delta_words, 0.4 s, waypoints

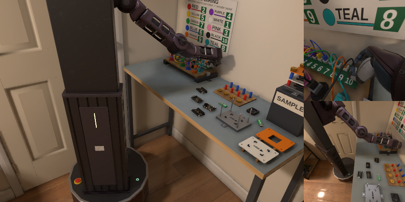R 370 575 1376, -36 76 55, 82 -2 57, 3, tips 15 28 90, 16 49 90, 5 38 52, -9 37 47, -18 35 43. Base. Camera 1446, 0 53 85, 100 -1 0

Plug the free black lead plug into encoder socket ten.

R left 2 down 6 tipaway 1 cw 3 tipleft 1 close 3t502524484i505480485m500500500r500500500l501499501 B500500500
